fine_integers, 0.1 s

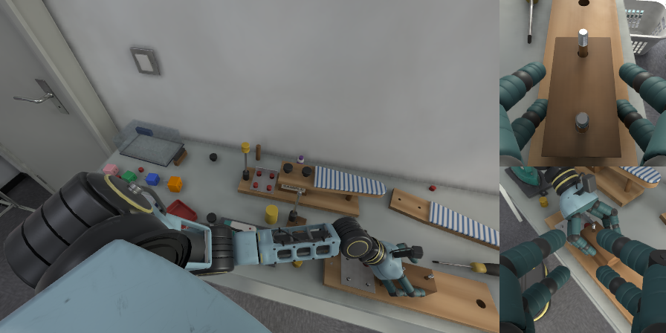R 432 -251 1055, 15 84 -53, 98 -17 0, 24, tips 19 -21 130, 19 19 130, -19 20 130, -19 -20 130. L 495 -133 878, 39 -72 -57, -88 -47 -1, 59, tips 19 37 130, 19 -38 131, -19 -38 131, -19 37 131. Base. Head 43 49. Camera 110 51 1472, 48 45 -75, 68 -73 0
43181,-25106,105480,-17670,-14829,-9844,2406,1857,-2119,13037,1857,1906,13046,-1857,2008,13028,-1857,-1968,13024,49506,-13258,87766,20807,-12590,10975,5945,1860,3742,13043,1857,-3823,13091,-1857,-3801,13091,-1857,3701,13076,0,0,0,7509,8510

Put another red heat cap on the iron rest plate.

43181,-25102,105483,-17676,-14834,-9842,2662,1857,-2137,13085,1857,2143,13071,-1857,2213,13050,-1857,-2172,13046,49467,-13207,90492,20798,-12593,10976,6187,1859,3905,13120,1857,-3899,13086,-1857,-3877,13087,-1857,3931,13074,-26,8,1,7480,8512
